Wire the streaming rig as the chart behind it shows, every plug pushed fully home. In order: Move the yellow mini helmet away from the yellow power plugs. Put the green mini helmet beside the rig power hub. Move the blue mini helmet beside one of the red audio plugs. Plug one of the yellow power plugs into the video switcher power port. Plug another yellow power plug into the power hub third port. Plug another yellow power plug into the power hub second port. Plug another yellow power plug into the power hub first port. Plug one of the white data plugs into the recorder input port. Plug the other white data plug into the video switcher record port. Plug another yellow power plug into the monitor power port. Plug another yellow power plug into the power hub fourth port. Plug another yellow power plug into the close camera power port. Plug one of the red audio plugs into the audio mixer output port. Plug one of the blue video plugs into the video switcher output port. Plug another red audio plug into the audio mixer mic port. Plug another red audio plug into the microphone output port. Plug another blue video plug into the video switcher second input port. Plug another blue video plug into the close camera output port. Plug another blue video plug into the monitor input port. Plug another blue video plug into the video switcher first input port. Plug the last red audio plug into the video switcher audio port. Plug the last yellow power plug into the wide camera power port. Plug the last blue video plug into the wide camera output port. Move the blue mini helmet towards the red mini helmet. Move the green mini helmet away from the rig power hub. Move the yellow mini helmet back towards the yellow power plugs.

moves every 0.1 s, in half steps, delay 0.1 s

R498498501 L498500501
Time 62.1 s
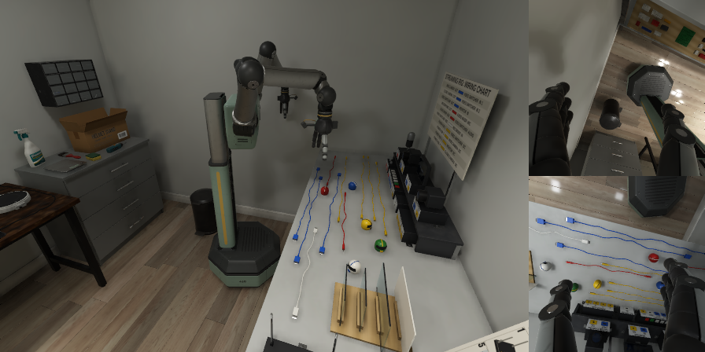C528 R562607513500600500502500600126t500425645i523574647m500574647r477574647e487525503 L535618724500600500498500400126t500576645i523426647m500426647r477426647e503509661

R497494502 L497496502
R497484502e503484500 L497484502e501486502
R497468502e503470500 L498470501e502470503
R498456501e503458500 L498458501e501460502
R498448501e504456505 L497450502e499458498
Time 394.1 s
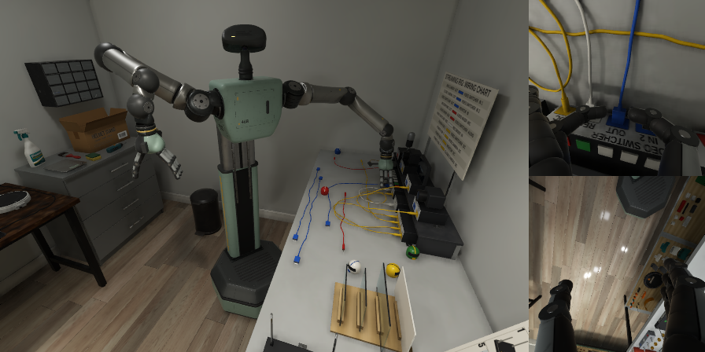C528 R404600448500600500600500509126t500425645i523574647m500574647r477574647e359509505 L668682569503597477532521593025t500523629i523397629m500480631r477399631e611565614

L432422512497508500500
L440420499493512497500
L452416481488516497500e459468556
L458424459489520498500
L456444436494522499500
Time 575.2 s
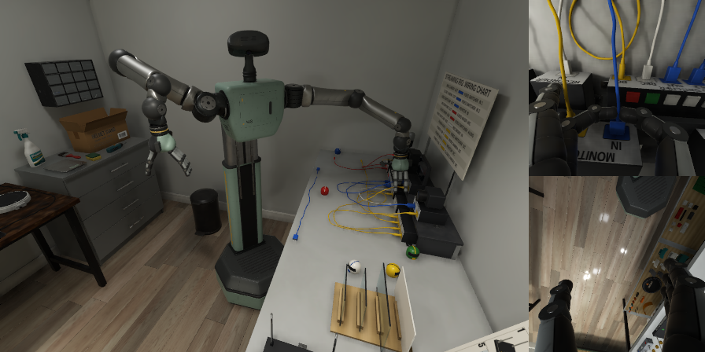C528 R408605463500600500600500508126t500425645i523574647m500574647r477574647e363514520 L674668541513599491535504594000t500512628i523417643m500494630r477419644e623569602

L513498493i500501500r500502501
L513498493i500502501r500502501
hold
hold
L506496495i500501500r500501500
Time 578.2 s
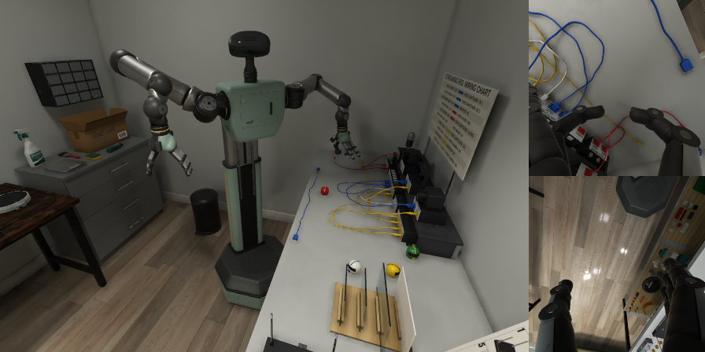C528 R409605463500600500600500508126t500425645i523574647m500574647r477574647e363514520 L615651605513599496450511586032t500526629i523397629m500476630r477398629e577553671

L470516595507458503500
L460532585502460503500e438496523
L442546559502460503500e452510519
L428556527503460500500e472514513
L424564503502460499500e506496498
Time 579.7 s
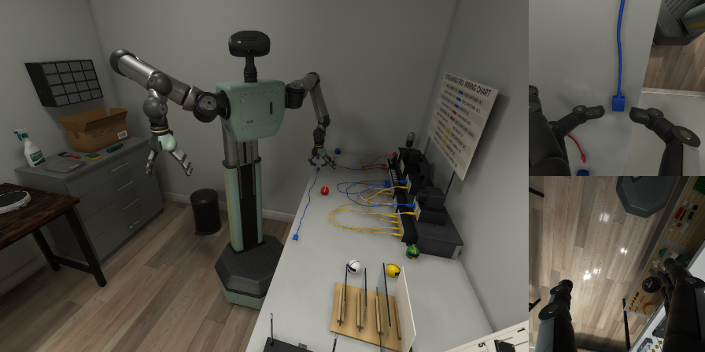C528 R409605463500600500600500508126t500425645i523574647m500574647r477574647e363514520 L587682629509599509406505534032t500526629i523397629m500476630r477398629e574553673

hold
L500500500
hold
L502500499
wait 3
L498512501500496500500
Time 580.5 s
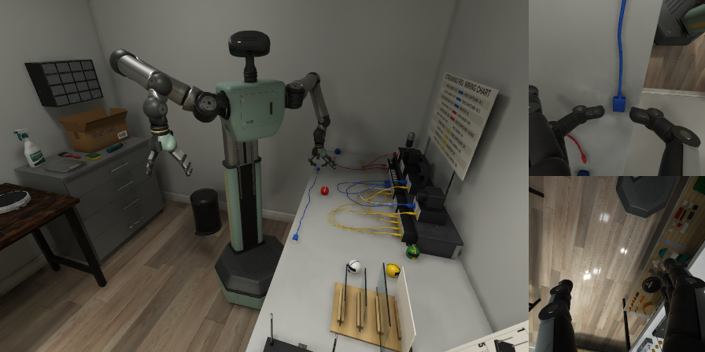C528 R409605463500600500600500508126t500425645i523574647m500574647r477574647e363514520 L587683628509599509406505534032t500526629i523397629m500476630r477398629e574553673

L498526504500494500500
L499530506500496500500
L501530504500496500500
L500526503
L498518501
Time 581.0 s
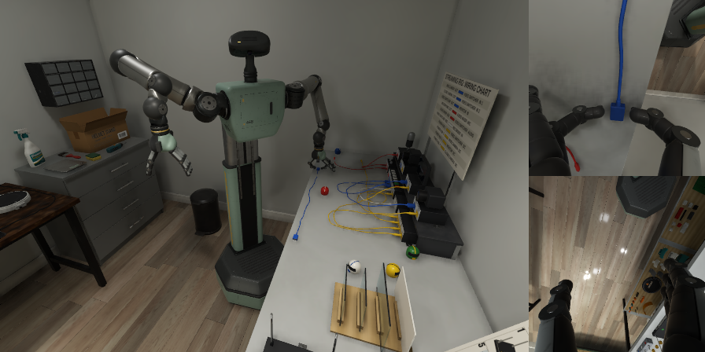C528 R409605463500600500600500508126t500425645i523574647m500574647r477574647e363514520 L587689629508599509405505530032t500526629i523397629m500476630r477398629e577557672

L500508500
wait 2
Lt500501502
hold
L504500502
L505498504t500501502e489500505
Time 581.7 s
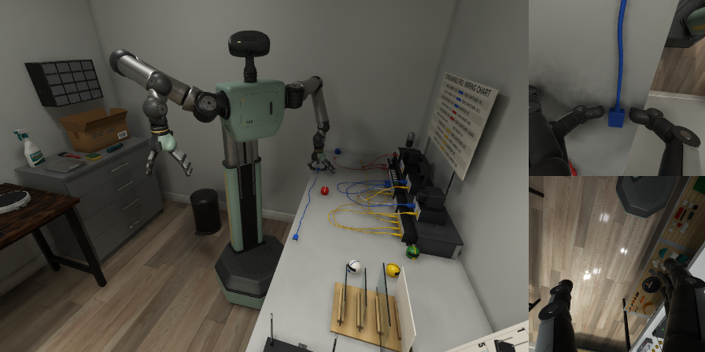C528 R408605463500600500600500508126t500425645i523574647m500574647r477574647e363514520 L587691629508599510405505530031t500525628i523397629m500476630r477398629e578558671

L505502504
L501504502
hold
Lt500501502
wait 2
Lt500497501m500503500
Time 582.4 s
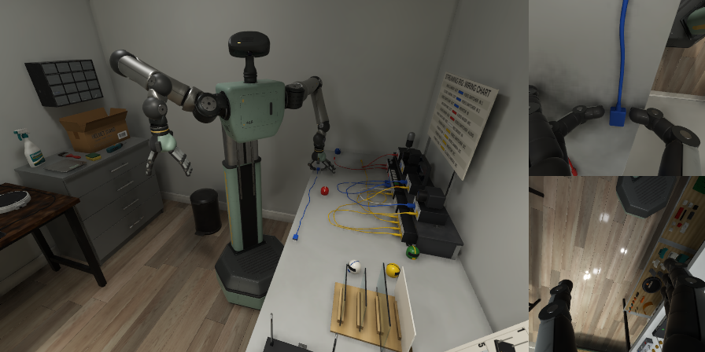C528 R408605463500600500600500508126t500425645i523574647m500574647r477574647e363515520 L587691630508599510405505530031t500525628i523397629m500476630r477398629e577559671

Lt500496500m500505500
hold
L504504502m500505500
Lt500497501m500505500
Lm500505500
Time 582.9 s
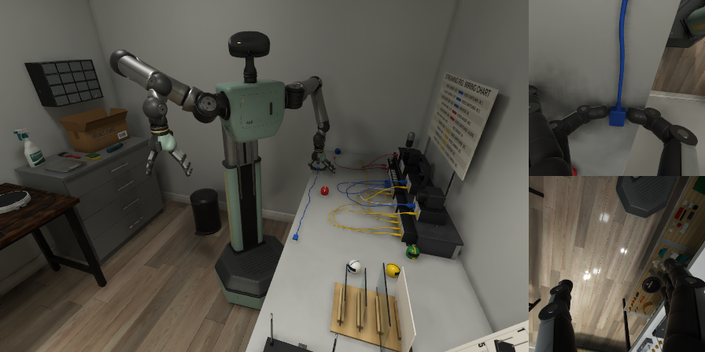C528 R408605463500600500600500508126t500425645i523574647m500574647r477574647e363515520 L587691630508599509405505530022t500522628i523397629m500482630r477398629e577559671

Lt500497501m500505500
Lt500501501m500501500
Lt500493497i500503503m500513493r500503503
Lt500485491i500506505m500525482r500506505
Lt500479487i500506505m500531474
Li500506505m500530475r500506505
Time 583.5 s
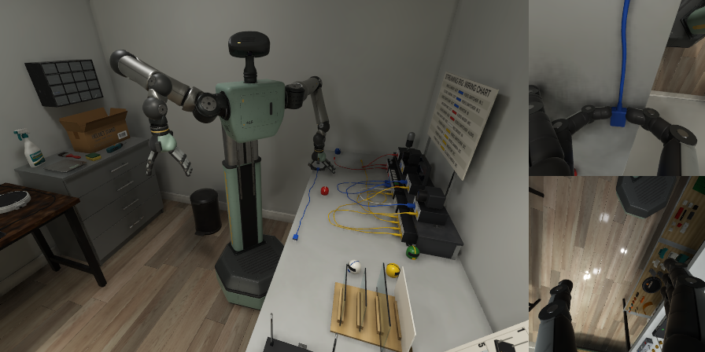C528 R408605463500600500600500508126t500425645i523574647m500574647r477574647e363515520 L587691630508599510405505530016t500520627i523399631m500487630r477399631e577559671

L500498500t500478487i500506505m500532474r500506505
L500490500i500506505r500507505
L500480500t500478486i500506505r500507505
L500472500t500481488i500507505m500530477r500506504
L498466501t500484491i500507505m500526482r500507504
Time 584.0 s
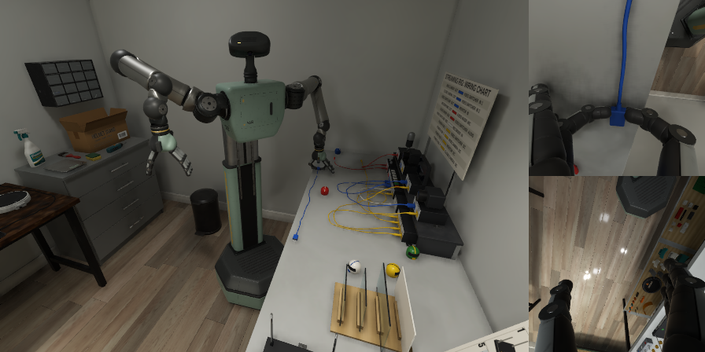C528 R409605463500600500600500508126t500425645i523574647m500574647r477574647e363515520 L588689630509599509405505530015t500519628i523406636m500486631r477409639e576557672

L500462500t500488493i500507505m500521486r500507504
L500468500t500490495i500503502m500518489
Li500501500r500504502
Li500499499
hold
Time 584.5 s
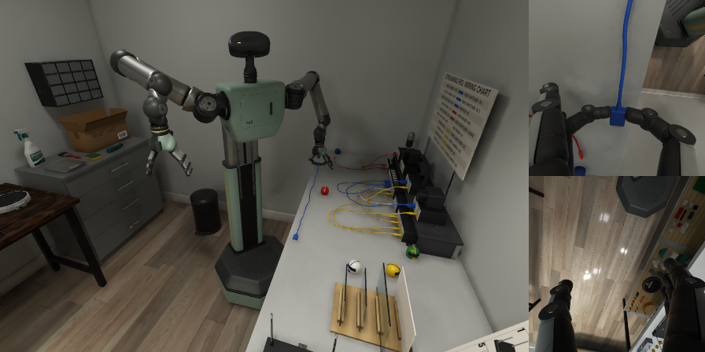C528 R408605463500600500600500508126t500425645i523574647m500574647r477574647e363515520 L587681630508599509405505530015t500519628i523414642m500486631r477417643e573551673

hold
Li500491494r500487491
L500498500i500491494r500481487
Lr500480486
Li500492494r500487490
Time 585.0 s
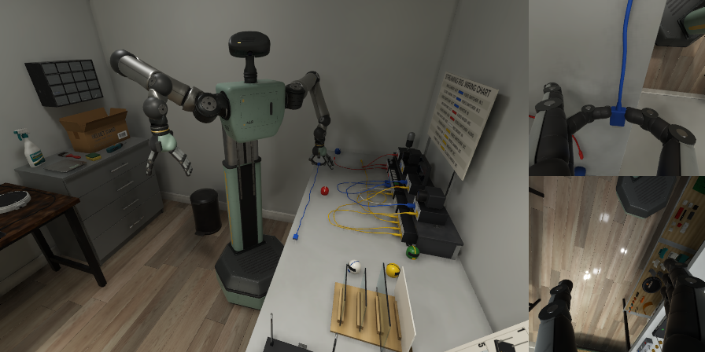C528 R409605463500600500600500508126t500425645i523574647m500574647r477574647e363515520 L588681630508599509405505530015t500519628i523413642m500486631r477410638e573551673

Li500492494
Li500492494
Li500492494r500498498
hold
hold
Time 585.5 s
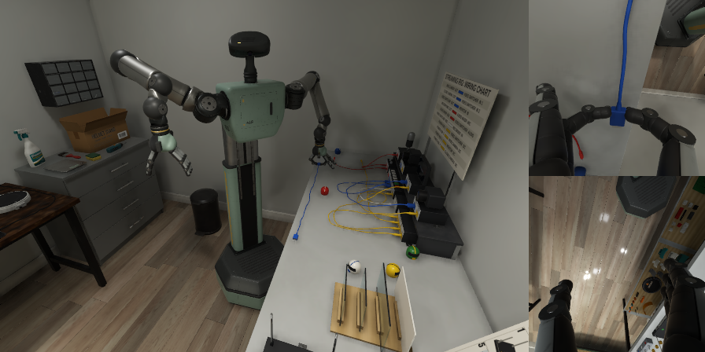C528 R409605463500600500600500508126t500425645i523574647m500574647r477574647e363515520 L588681630508599509405505530015t500519628i523408638m500486631r477400631e573551673

L504476512500502500500e473482510
L510450527500504500500e466446505
L525440541502514503500e480424492
L539442544503528508500
L550442543505534514500
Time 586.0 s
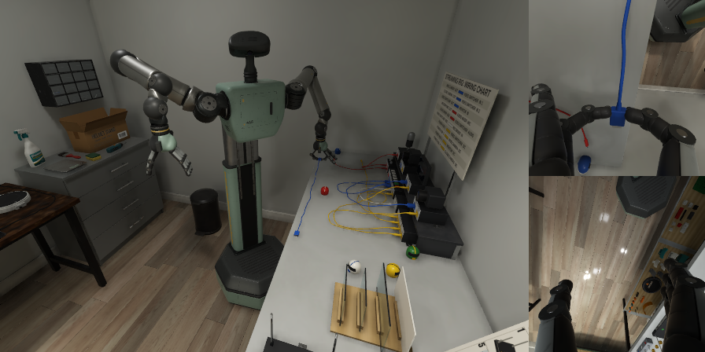C528 R408605464500600500600500508126t500425645i523574647m500574647r477574647e363514520 L590673635508599510406504535015t500519628i523405636m500486631r477399631e568541673

L556446541508534514500
L562456542503534508500
L563466543497536502500e480480500
L565476539493538497500
L568486525491538494500
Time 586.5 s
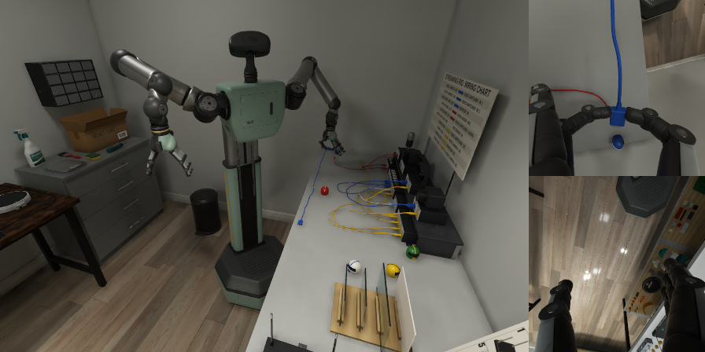C528 R409605463500600500600500508126t500425645i523574647m500574647r477574647e363514520 L606660647503599510423496564015t500519628i523405636m500486631r477399631e566530670

L565498488491536494500
L564506452493536493500
L562510436495538494500
L563512433496538495500
L561512431496538498500e556530482
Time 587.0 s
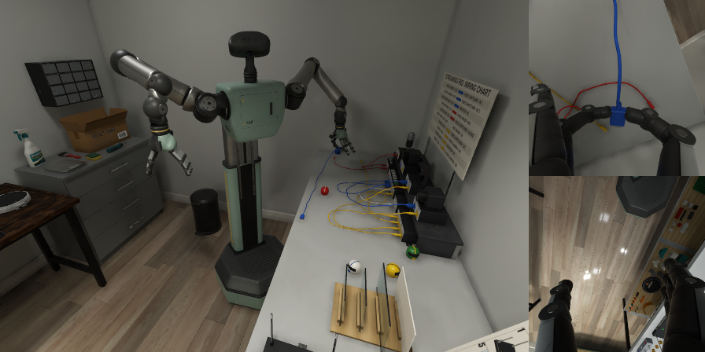C528 R409605464500600500600500508126t500425645i523574647m500574647r477574647e363515520 L624660641511599501451505587015t500519628i523405636m500486631r477399630e572532668

L561512434497538500500
L560512437499536498500
L561512434500536500500
L561512434500536500500
L560512432500538500500
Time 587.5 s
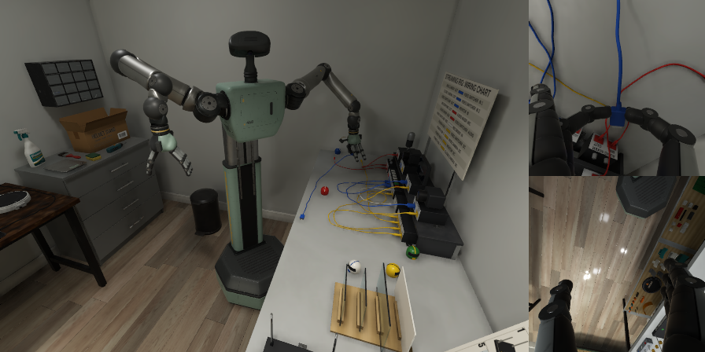C528 R409605463500600500600500508126t500425645i523574647m500574647r477574647e363514520 L641664623510599495485507599015t500519628i523405636m500486631r477399630e589540660

L559512435500538500500
L561512434500538500500
L561518434500536500500
L560526437500532500500
L559542445500526500500
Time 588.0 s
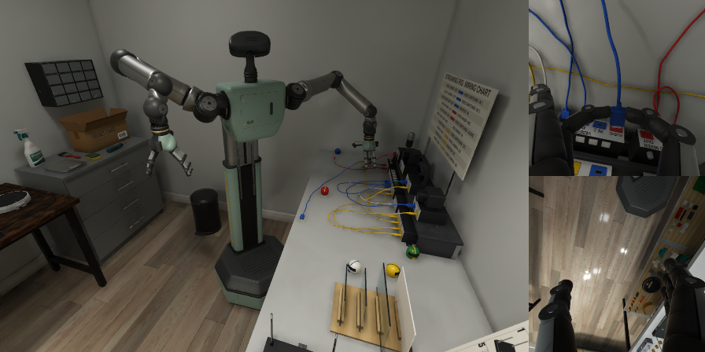C528 R409605463500600500600500508126t500425645i523574647m500574647r477574647e363514520 L658668604507599491521507598015t500519628i523405636m500486631r477399630e604551648

L552554460500516500500
L541558475500508500500
L528556487
L519542496
L513528498
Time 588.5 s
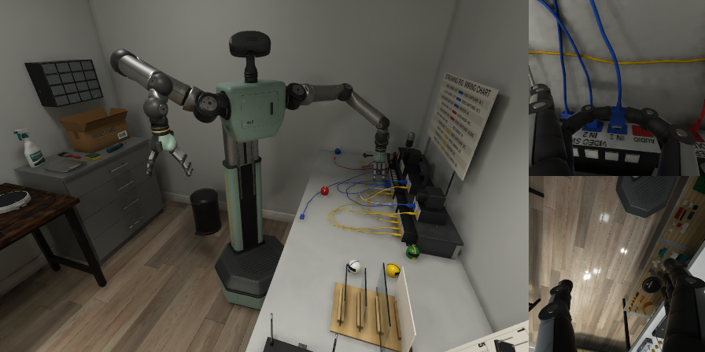C528 R409605463500600500600500508126t500425645i523574647m500574647r477574647e363514520 L671683594505599490534508594015t500519628i523405636m500486631r477398630e614566633

L506514498
hold
hold
hold
hold
hold
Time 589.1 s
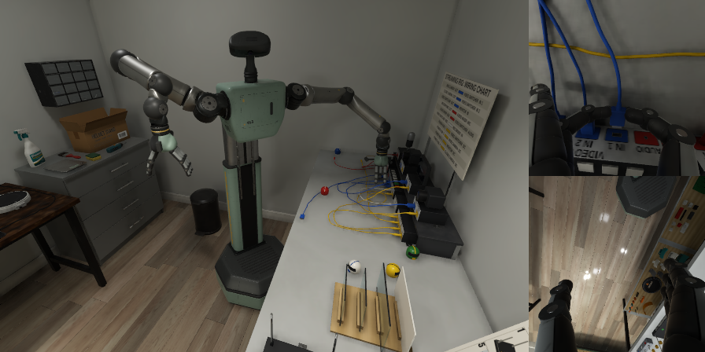C528 R409605463500600500600500508126t500425645i523574647m500574647r477574647e363514520 L673687593505599490534507594015t500519628i523405636m500486631r477398630e616569630

L497496502
hold
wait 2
L504502499500502500500
L510504497499504498500
L515502497
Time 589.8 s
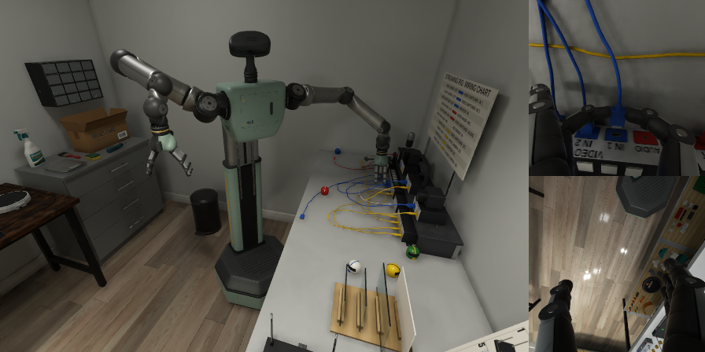C528 R409605463500600500600500508126t500425645i523574647m500574647r477574647e363514520 L673687593505599490535507594015t500519628i523405635m500486631r477398630e616570630

L515500497
L514498495
L509498496
L506496498
L504496499
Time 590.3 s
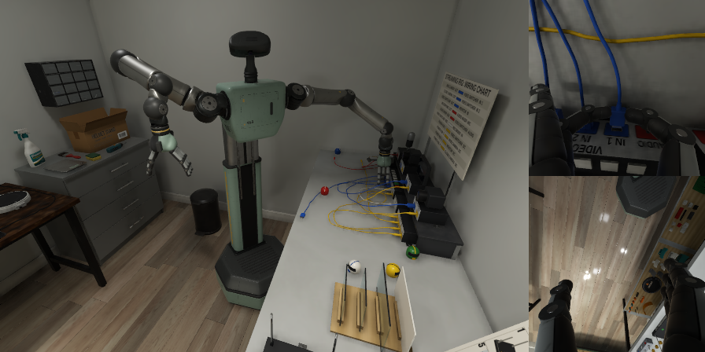C528 R409605463500600500600500508126t500425645i523574647m500574647r477574647e363514520 L677688592506599490536508593015t500519628i523405635m500486631r477398630e617572627

L506498498
L505498496
L505498496
L508498497
L509498496
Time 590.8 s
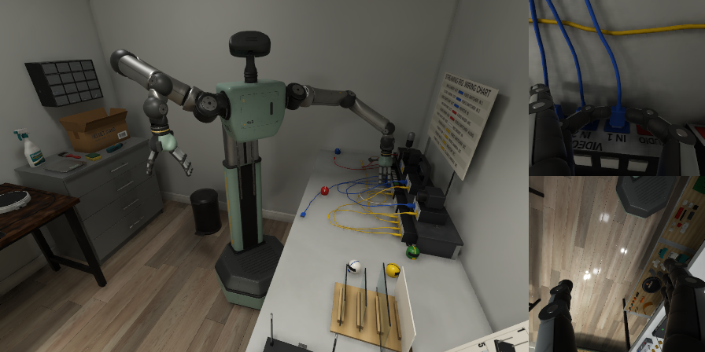C528 R409605463500600500600500508126t500425645i523574647m500574647r477574647e363514520 L679688591506599490536508593015t500519628i523405635m500486631r477398630e617574625

L511496495
L515498494
L519500492
L515500494
L514498492i500492493r500496495
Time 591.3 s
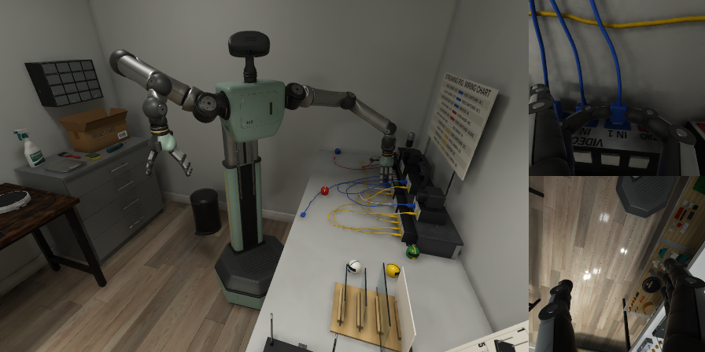C528 R408605463500600500600500508126t500425645i523574647m500574647r477574647e363514520 L680688591506599490536507593015t500519628i523404635m500486630r477398629e618575623

L514500492
hold
L509500496r500495495
L505498496
hold
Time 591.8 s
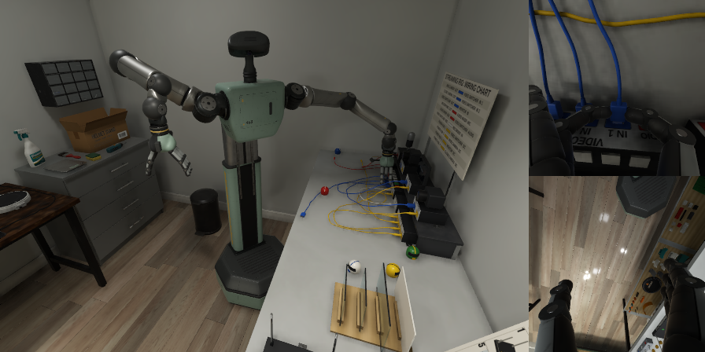C528 R408605463500600500600500508126t500425645i523574647m500574647r477574647e363514520 L681688591506599490537507593015t500519628i523398630m500486630r477397629e618576623

L505498496
hold
Lr500498498
Lt500492496m500514492
L500496497500498500500t500497499i500499500m500505498r500499499
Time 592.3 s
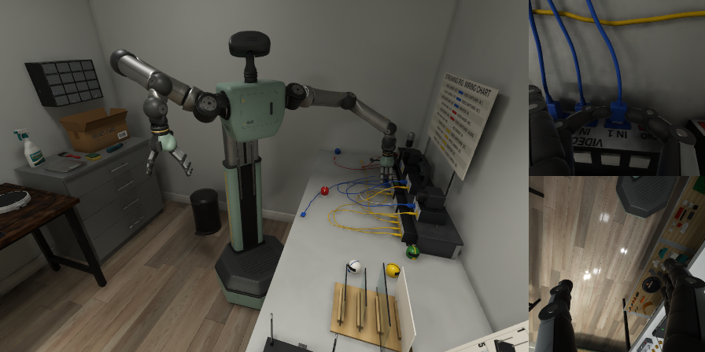C528 R409605463500600500600500508126t500425645i523574647m500574647r477574647e363514520 L681688591506599490537507593015t500519628i523398630m500486630r477396628e618575623

L497496500t500501500m500500501r500499500
L492498503492496503500m500499500
L486502505485494503500i500501501
L483504507484494504500t500501500i500502502m500500499r500499500
L483504507484494504500t500502500m500499499r500502502
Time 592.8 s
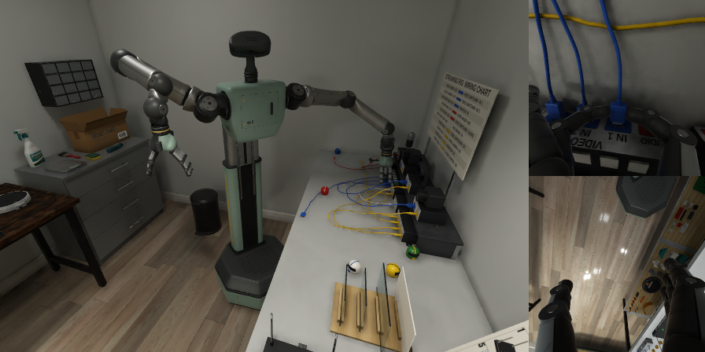C528 R409605463500600500600500508126t500425645i523574647m500574647r477574647e363514520 L679689591505598483535514593019t500521629i523398630m500484631r477396628e617574626

L490502507490496503500t500503500i500501501m500499499r500501501
Lm500499499r500501500
L497498500t500501500i500499499
Lt500499500i500498498m500498500r500497498
Lt500496500m500501500r500498498
